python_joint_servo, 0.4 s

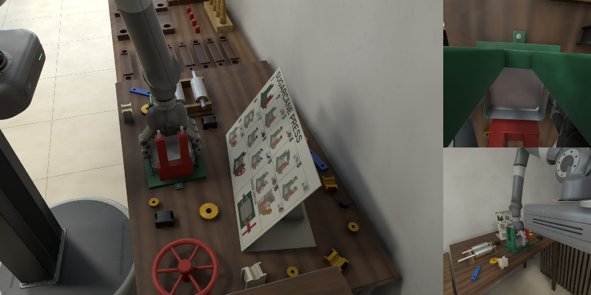R joints 9 48 7 123 -34 12 16, 473 -16 45, 0 0 -100, 99 12 0, 122, tips 0 -75 177, 30 70 178, 0 70 178, -30 70 178. Torso joints 883. Base. Camera 515 -780 845, 10 68 -73, 99 -14 0
arm.servo_j([0.159, 0.830, 0.129, 2.154, -0.588, 0.217, 0.283])
arm.gripper.move(0.122)
arm.move_thumb(0.000, -0.075, 0.177)
arm.move_index(0.030, 0.070, 0.178)
arm.move_middle(0.000, 0.070, 0.178)
arm.move_ring(-0.030, 0.070, 0.178)
torso.move(0.883)
base.move(0.000, 0.000, 0.000)

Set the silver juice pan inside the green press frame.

arm.servo_j([0.156, 0.833, 0.126, 2.153, -0.587, 0.214, 0.285])
arm.gripper.move(0.130)
arm.move_thumb(0.000, -0.080, 0.176)
arm.move_index(0.030, 0.075, 0.179)
arm.move_middle(0.000, 0.075, 0.179)
arm.move_ring(-0.030, 0.075, 0.179)
